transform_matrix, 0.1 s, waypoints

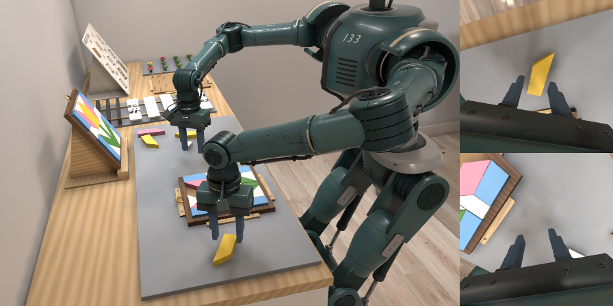R 507 -137 72, 1 1 -100, 80 -60 1, 43. L 491 275 58, 1 -1 -100, 89 -45 1, 43. Base. Camera 613 993 645, -17 -87 -47, -97 22 -6
right matrix: 0.599 0.801 0.013 0.507 0.801 -0.599 0.007 -0.137 0.013 0.006 -1.000 0.072; gripper: 0.043
left matrix: 0.453 0.891 0.007 0.491 0.891 -0.453 -0.006 0.275 -0.002 0.009 -1.000 0.058; gripper: 0.043
base: 0.000 0.000 0.000

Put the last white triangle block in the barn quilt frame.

right matrix: 0.088 0.996 0.008 0.508 0.996 -0.088 0.015 -0.220 0.016 0.007 -1.000 0.065
left matrix: 0.453 0.891 0.007 0.491 0.891 -0.453 -0.005 0.275 -0.001 0.008 -1.000 0.058
